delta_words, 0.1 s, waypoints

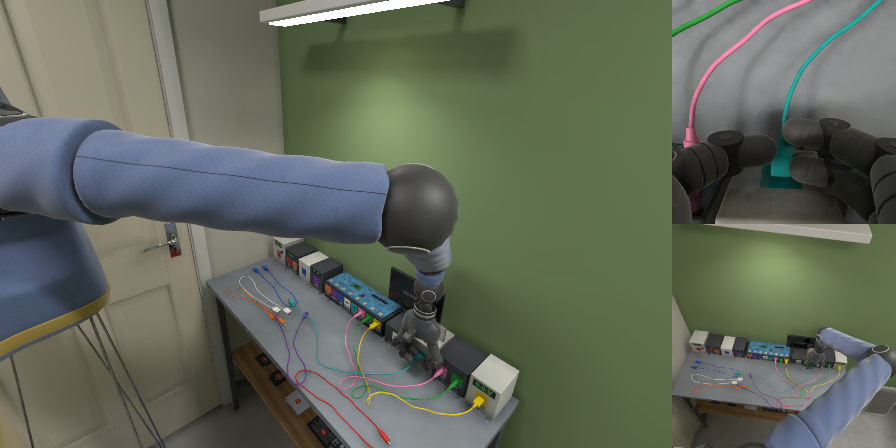R 244 771 734, -2 100 3, -66 -4 75, 6, tips 0 -17 159, 15 8 161, -15 15 160. Base. Camera 814, 1 41 91, 100 -1 0

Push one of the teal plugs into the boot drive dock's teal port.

R right 2 down 1 away 1 close 6t500501498i500506498m500500498 B500500500
